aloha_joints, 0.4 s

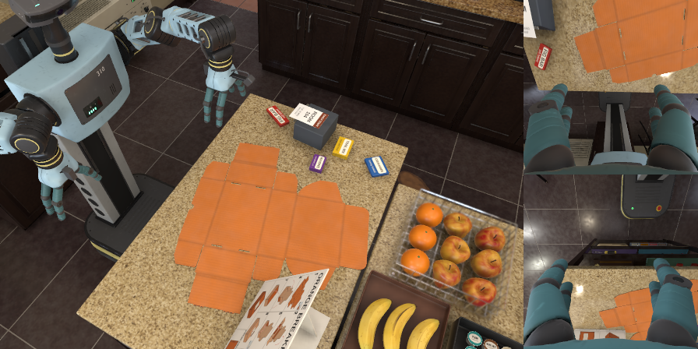R joints 14 123 10 122 -50 93 121, 332 -328 1078, 0 0 -100, 0 100 0, 112, tips 19 -66 131, 19 66 131, -19 66 131, -19 -66 131. L joints 125 -9 -129 21 -38 109 -63, 559 55 1150, 0 0 -100, 0 -100 0, 112, tips 19 66 131, 19 -66 131, -19 -66 131, -19 66 131. Torso joints 624. Base. Camera 1012 -600 1883, -28 53 -80, 89 45 -1
[2.188, -0.164, -2.243, 0.365, -0.661, 1.901, -1.101, 1.00, 0.019, 0.066, 0.131, 0.019, -0.066, 0.131, -0.019, -0.066, 0.131, -0.019, 0.066, 0.131, 0.252, 2.139, 0.170, 2.123, -0.867, 1.623, 2.117, 1.00, 0.019, -0.066, 0.131, 0.019, 0.066, 0.131, -0.019, 0.066, 0.131, -0.019, -0.066, 0.131, 0.624, 0.000, 0.000, 0.000]

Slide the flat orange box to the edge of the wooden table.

[2.204, -0.137, -2.240, 0.410, -0.657, 1.885, -1.094, 1.00, 0.019, 0.066, 0.131, 0.019, -0.066, 0.131, -0.019, -0.066, 0.131, -0.019, 0.066, 0.131, 0.246, 2.150, 0.186, 2.128, -0.856, 1.621, 2.127, 1.00, 0.019, -0.066, 0.131, 0.019, 0.066, 0.131, -0.019, 0.066, 0.131, -0.019, -0.066, 0.131, 0.624, 0.018, -0.050, -0.006]
